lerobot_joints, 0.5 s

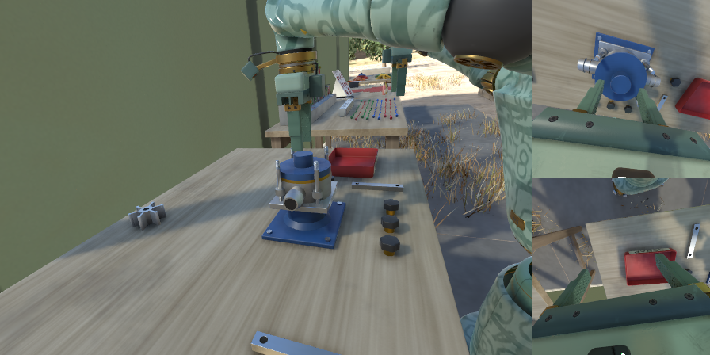R joints 146 58 -93 123 -103 130 -159, 399 -244 214, 0 0 -100, 0 100 0, 110. L joints 131 27 -99 72 -112 122 -2, 614 175 179, -1 -1 -100, -9 -100 1, 56. Torso joints 166. Base. Camera 517 686 309, 30 -88 -36, -95 -28 -11
{"right_j1.pos": 146.2, "right_j2.pos": 58.3, "right_j3.pos": -93.0, "right_j4.pos": 123.1, "right_j5.pos": -102.9, "right_j6.pos": 130.1, "right_j7.pos": -158.6, "right_grip.pos": 100, "left_j1.pos": 131.1, "left_j2.pos": 27.0, "left_j3.pos": -98.9, "left_j4.pos": 72.3, "left_j5.pos": -112.0, "left_j6.pos": 121.8, "left_j7.pos": -1.7, "left_grip.pos": 51, "t1.pos": 166.3, "forward.pos": 0.0, "left.pos": 0.0, "turn_left.pos": 0.0}

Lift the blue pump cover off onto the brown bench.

{"right_j1.pos": 146.2, "right_j2.pos": 58.3, "right_j3.pos": -93.0, "right_j4.pos": 123.2, "right_j5.pos": -102.9, "right_j6.pos": 130.1, "right_j7.pos": -158.6, "right_grip.pos": 100, "left_j1.pos": 127.7, "left_j2.pos": 28.7, "left_j3.pos": -98.1, "left_j4.pos": 75.7, "left_j5.pos": -112.7, "left_j6.pos": 118.1, "left_j7.pos": 1.9, "left_grip.pos": 51, "t1.pos": 166.3, "forward.pos": 0.0, "left.pos": 0.0, "turn_left.pos": 0.0}
